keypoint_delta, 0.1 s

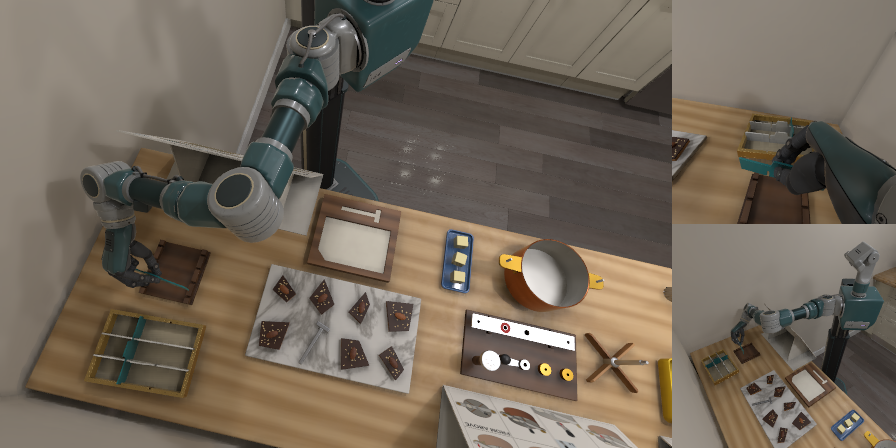R -346 809 171, 41 87 -26, -41 -8 -91, 0, tips 15 39 124, 24 51 126, 6 52 125, -10 40 61, -21 40 55. Base. Camera 935, 7 93 35, 100 -7 0

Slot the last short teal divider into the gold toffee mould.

R507498486490500483484500487t502516494i498492497m499492496r500501497l500501498 B500500500
